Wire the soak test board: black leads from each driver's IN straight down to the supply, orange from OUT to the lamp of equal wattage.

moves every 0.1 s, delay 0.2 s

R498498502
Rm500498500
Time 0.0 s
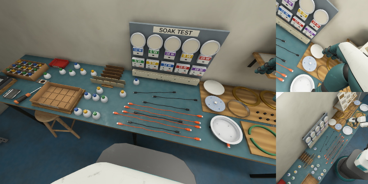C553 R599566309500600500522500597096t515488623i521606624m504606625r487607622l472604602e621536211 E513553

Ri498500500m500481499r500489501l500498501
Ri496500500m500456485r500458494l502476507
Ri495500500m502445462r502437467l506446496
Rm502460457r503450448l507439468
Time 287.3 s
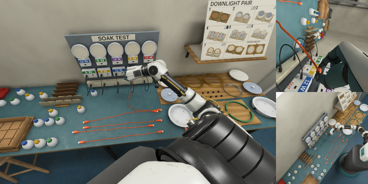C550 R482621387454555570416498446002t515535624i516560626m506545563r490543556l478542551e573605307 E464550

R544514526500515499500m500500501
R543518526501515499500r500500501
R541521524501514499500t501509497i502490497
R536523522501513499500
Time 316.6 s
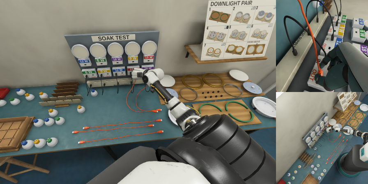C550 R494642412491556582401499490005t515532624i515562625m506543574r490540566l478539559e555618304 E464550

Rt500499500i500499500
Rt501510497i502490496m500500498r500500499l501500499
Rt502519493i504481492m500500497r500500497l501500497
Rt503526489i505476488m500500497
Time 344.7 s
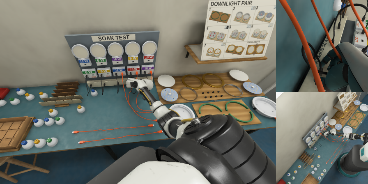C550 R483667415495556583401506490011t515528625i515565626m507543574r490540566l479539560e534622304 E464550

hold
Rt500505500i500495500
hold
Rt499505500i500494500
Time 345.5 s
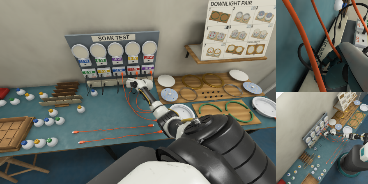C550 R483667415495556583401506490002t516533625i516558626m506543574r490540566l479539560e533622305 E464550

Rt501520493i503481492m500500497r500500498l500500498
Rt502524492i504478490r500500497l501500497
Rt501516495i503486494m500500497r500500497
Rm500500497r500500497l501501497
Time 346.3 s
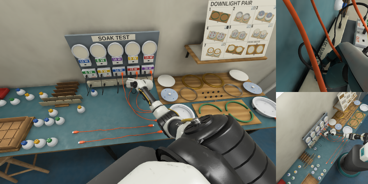C550 R483668415495556583401506490000t516536625i518554625m507543569r490540561l479540555e533622305 E464550

Rm500500497r500501497l500501498
Rt500514494i501489495
Rt499509496i500494497m500500501r500500501l500500501
Rt498498499i498506500m500500506r500499504l501499504
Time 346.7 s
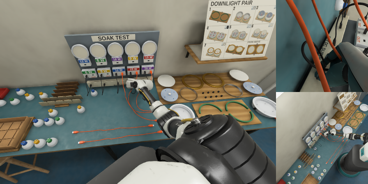C550 R483668415495556583401506490000t517538624i518551624m507543565r490541558l479541553e533622304 E464550

Rt498491500i498514501m500499507r500500508l500499503
Rt498490501i497515502m500500503l501498503
Rt497491501i497512501m500500502l500499503
Ri499504500m500500502
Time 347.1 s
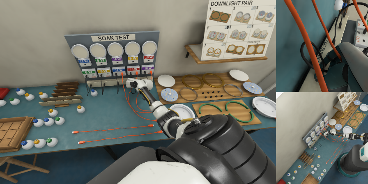C550 R483667415495555583401506490004t517532624i516560625m507543571r490540563l479540556e533622304 E464550

Rt498496500
Rt499498500i500499500m500500502l500500501
Ri500499500
hold
R500498498t499499500i500499500
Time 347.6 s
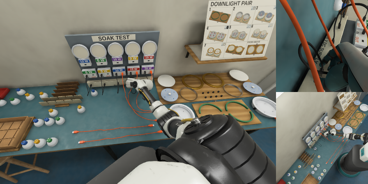C550 R483667415495555583401506490013t515527624i515566625m507543574r490541566l478539559e533622305 E464550

R501498497500500501500
R501497496t500501500
R501496495499500502500t501502500
R501495495
R501495496500500501500
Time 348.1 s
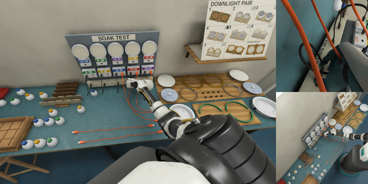C550 R483667414494556583401505490013t514526624i515566625m507543574r490541566l478539559e534622304 E464550

R500496497
hold
hold
Rt500505500i500495500
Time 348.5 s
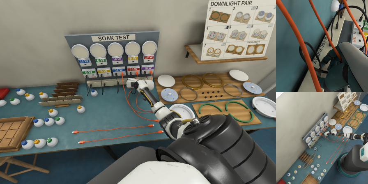C550 R484666413493556583401503490011t515528624i515566625m507543574r490541566l478539559e536623303 E464550

hold
Ri500495500
Rt500504500i501495500
Rt500504500i501495500
Rt500504500
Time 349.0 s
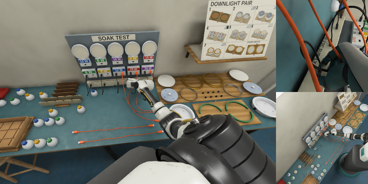C550 R484666413493556583401503490005t515532624i515561625m507543574r490541566l478539559e536623303 E464550

Rt500501500i500498500
Rt501514496i502485495m500501499r500500499l500501499
Rt503527489i505473488m500500497r500500497l501501498
Rt504535482i507465480m500500497l501501497
Rm500500497r500500497
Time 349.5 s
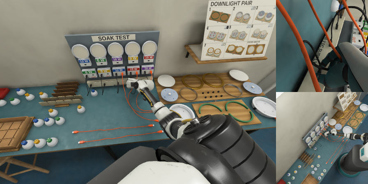C550 R484666413493556583401503490000t515536625i516558626m507543573r490541565l478539559e536623303 E464550

Rt504534483m500500497r500500497l500500498
Rm500500497l500500498
Ri507465481m500500497r499500497l500500498
hold
R500498500m500500497r500501497l500501498
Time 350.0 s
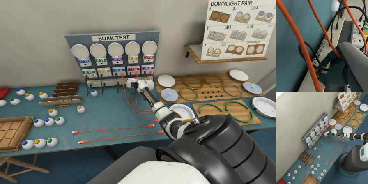C550 R484666413493556582401503490000t515537624i516557626m507543568r491541561l479540555e536623303 E464550

R500497502
R500497503m500500497r500501498l500501498
R500497505
R500497506
R500497507t504534483m500501499r500501499l500501499
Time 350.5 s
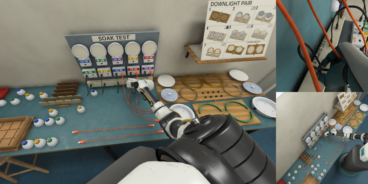C550 R484666414493556582401503490000t515537624i516557626m507544565r490541558l479541553e536622304 E464550

R500497507501500500500
hold
hold
R500496508
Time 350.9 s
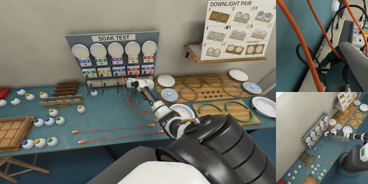C550 R484666415493557582401503489000t516537624i516557626m507544563r490542557l478542551e536622305 E464550

R500495510
hold
hold
hold
